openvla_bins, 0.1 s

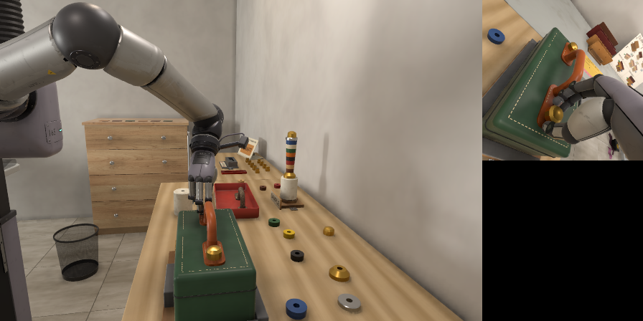R -72 96 615, -2 98 22, -6 22 -97, 24, tips 13 21 105, 20 58 105, 5 58 105, -8 34 55. Base. Camera 1168, 2 -98 -21

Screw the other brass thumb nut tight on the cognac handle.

128 128 128 128 128 128 46 128 129 128 128 127 128 128 127 128 128 128 128 128 128 128
